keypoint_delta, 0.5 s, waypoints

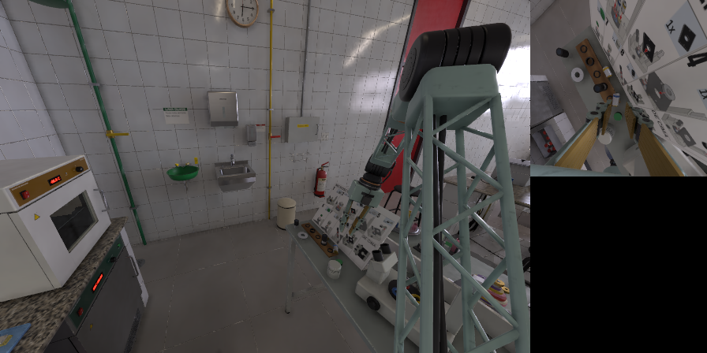R 410 562 724, -23 97 0, 93 22 -29, 33. Base. Camera 713, 0 37 93, 100 0 0

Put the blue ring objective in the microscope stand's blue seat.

R468611502493496493492499493 B500500500
